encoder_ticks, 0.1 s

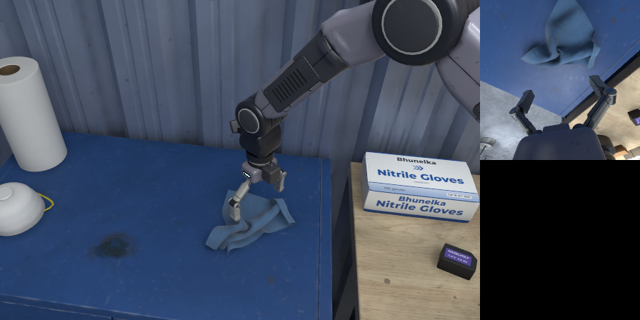R joints -11 56 87 0 37 7, 497 100 108, 0 0 -100, 9 -100 0, 92. Camera 99 439 680, 59 -45 -67, -59 -80 1
1918,2690,3038,2045,2466,2123,92

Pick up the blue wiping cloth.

1946,2774,2926,2045,2495,2072,92
